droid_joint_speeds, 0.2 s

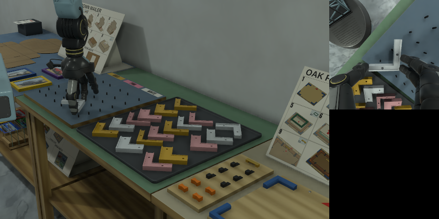R joints -35 34 5 134 -14 10 -6, 414 292 71, 2 2 -100, 52 85 3, 82, tips 0 -53 176, 30 50 178, 0 51 178, -30 108 170. Torso joints 562. Base. Camera 118 -1204 693, 36 85 -40, 92 -39 1

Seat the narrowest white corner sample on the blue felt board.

[-0.02, 0.00, -0.01, 0.00, 0.03, 0.00, -0.03, 0.57, 0.000, 0.000, 0.000, 0.000, 0.000, 0.000, 0.000, 0.000, 0.000, 0.000, 0.000, 0.000, -0.001, 0.000, 0.000, 0.00]
